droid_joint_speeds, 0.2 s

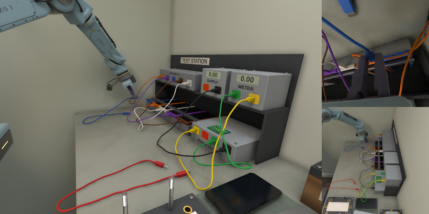R joints -36 56 4 75 -49 47 66, 633 363 88, 40 -11 -91, 25 97 -1, 11. Torso joints 575. Base. Camera 380 -433 275, 44 85 -28, 89 -45 2

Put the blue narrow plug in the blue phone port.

[0.24, 0.22, 0.33, -0.46, -0.01, -0.03, -0.88, 1.00, 0.000, 0.000, 0.000, 0.00]
